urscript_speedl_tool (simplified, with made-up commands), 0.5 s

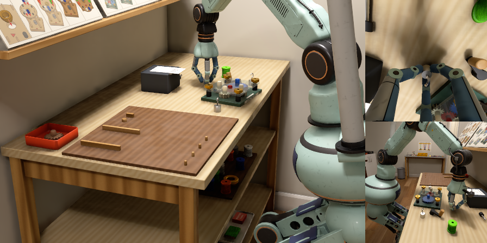R 82 528 1824, 0 100 0, 90 0 -44, 18, tips 0 -16 146, 15 9 146, -15 9 146. Base. Camera 554, 0 36 93, 100 1 0

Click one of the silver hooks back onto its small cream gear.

speedl(in_tool([-0.110, 0.108, -0.106, 0.01, 0.00, 0.03]), a=5)
rq_move(250)
set_thumb([0.000, 0.000, 0.000])
set_index([0.000, 0.000, 0.000])
set_middle([0.000, 0.000, 0.000])
set_base([0.000, 0.000, 0.000])
